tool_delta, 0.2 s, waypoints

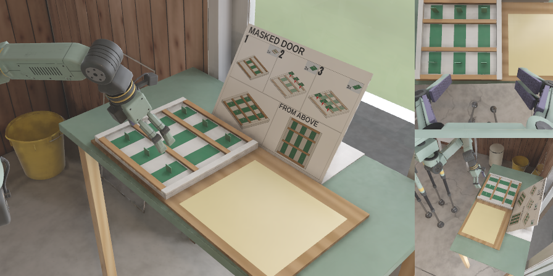R -141 694 996, 30 91 27, 66 0 -75, 120. Camera 854, 0 58 82, 100 1 0

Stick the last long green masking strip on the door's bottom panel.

done
